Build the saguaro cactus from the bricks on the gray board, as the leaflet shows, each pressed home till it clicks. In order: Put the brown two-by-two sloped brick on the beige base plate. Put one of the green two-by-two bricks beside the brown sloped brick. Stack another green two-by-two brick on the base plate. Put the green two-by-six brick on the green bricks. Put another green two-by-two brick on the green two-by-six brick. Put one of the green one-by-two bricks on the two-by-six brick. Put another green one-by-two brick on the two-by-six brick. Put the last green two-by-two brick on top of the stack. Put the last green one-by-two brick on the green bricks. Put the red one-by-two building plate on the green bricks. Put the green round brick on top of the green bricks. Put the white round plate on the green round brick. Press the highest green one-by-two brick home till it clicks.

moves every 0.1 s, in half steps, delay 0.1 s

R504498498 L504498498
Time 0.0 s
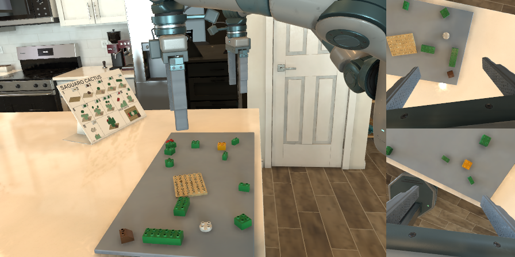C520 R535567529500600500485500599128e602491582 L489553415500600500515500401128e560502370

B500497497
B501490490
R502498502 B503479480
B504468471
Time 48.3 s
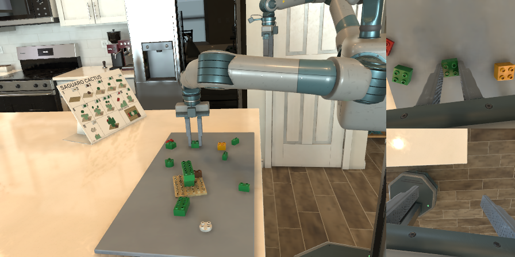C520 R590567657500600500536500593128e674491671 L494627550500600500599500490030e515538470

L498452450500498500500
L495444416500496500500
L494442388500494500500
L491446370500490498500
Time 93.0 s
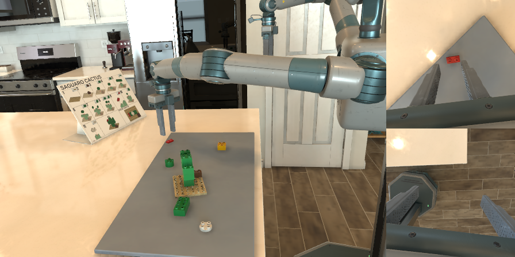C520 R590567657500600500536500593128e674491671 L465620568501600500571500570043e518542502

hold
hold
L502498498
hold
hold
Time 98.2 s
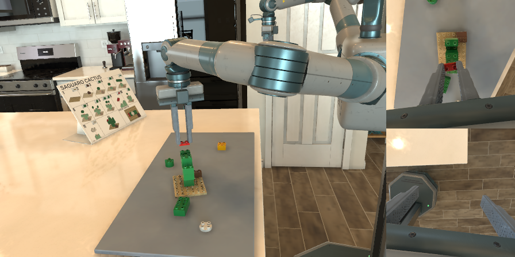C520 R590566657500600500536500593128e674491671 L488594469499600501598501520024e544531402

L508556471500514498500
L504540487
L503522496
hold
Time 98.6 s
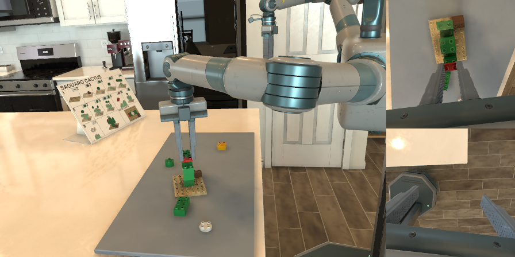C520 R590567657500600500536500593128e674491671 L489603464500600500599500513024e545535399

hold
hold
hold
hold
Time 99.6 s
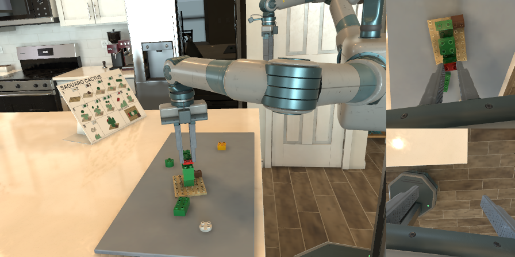C520 R590567657500600500536500593128e674491671 L489603464500600501599500512024e545535400

hold
L502486500
L504476499
L502470500
L502474504
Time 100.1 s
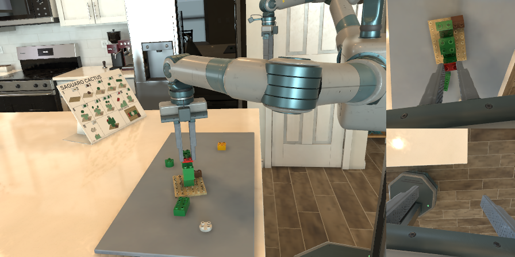C520 R590566657500600500536500593128e674491671 L489601464500600501599500512024e545535400

L501482520
L497488541
L495494557e469476542
L496498559
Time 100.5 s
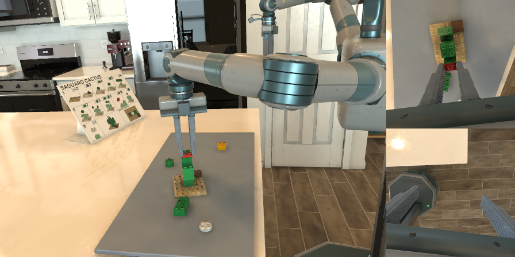C520 R590566657500600500536500593128e674491671 L489599469500600500599500512024e542533403

L498504545
L501510524
L501514508
L502514500
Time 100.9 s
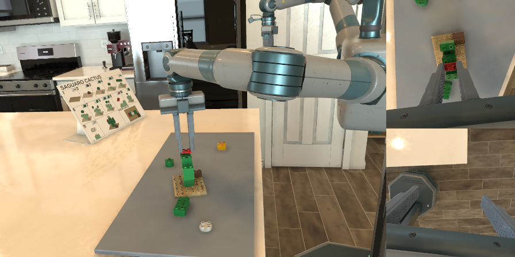C520 R590567657500600500536500593128e674491671 L488600475500600500599500512024e540531407

L502512498
L502510498
L502510498
L501510496
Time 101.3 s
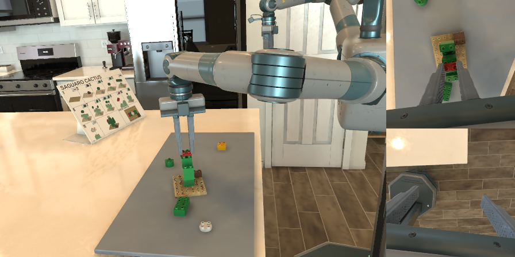C520 R590566657500600500536500593128e674491671 L488601475500600500599500512024e540532407

L501512496
L501514496
hold
L499512496
L499506496
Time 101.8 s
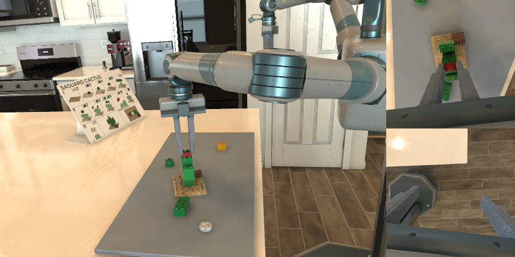C520 R590567657500600500536500593128e674491671 L488602475500600500599500512024e540532407

L499498496
L499486496
L501476494
L507474477
L511484456
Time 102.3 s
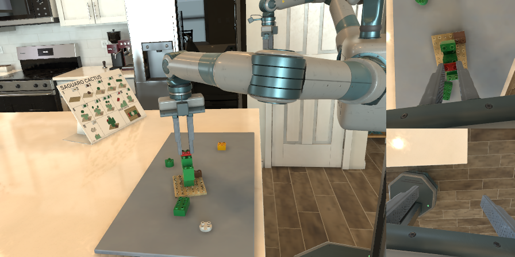C520 R590567657500600500536500593128e674491671 L488600474500600501599500512024e540532406

L511498444
L509508446
L505520461
L503526479498500500500
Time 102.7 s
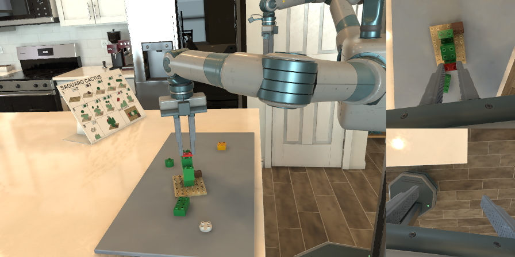C520 R590566657500600500536500593128e674491671 L489599466500600501599500512024e545534400

L503522494
hold
hold
hold
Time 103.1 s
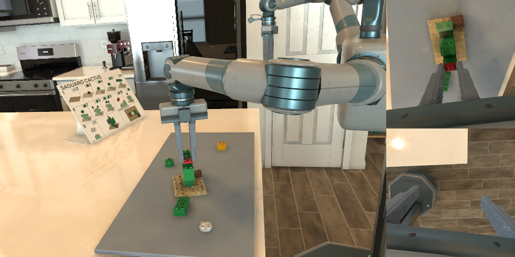C520 R590567657500600500536500593128e674491671 L489603464500600500599500512024e545535400

hold
hold
L500506500500502500500
L500510500
L500510500
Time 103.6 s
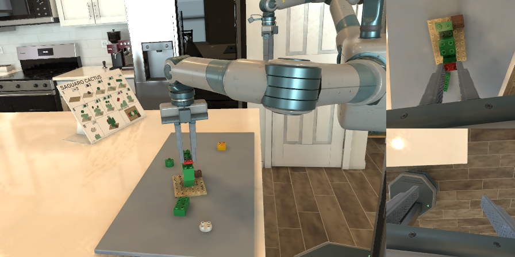C520 R590566657500600500536500593128e674491671 L489603464500600500599500512024e545536400

L502506500
hold
hold
hold
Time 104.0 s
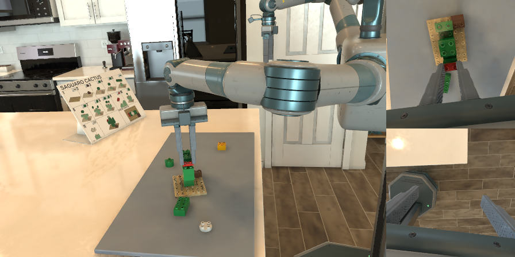C520 R590566657500600500536500593128e674491671 L489605464500600500599500512024e545536400

L502502500
L502508500e498496502
L502510500
L502510500
hold
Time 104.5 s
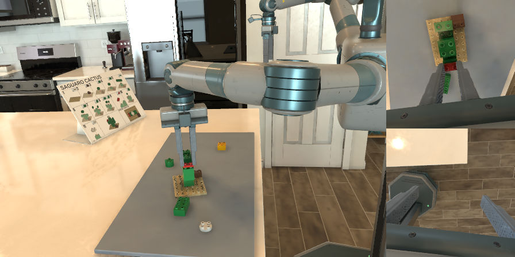C520 R590566657500600500536500593128e674491671 L489606464500600500599500512024e545536400

hold
hold
hold
hold
